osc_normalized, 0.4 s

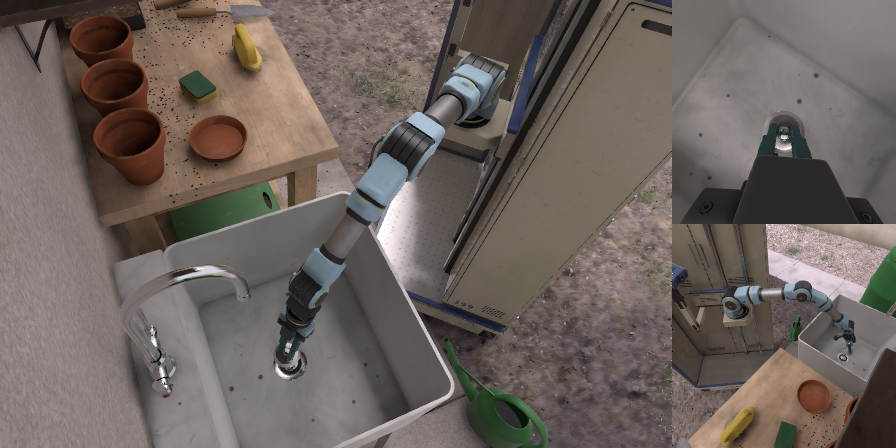R 910 -339 672, 34 -9 -94, -28 -96 -1, 19. Camera 1269 -147 1926, -51 -15 -85, -37 93 6

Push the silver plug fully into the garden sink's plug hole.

[-0.044, 0.010, -0.299, 0.000, 0.000, 0.000, 1.00]
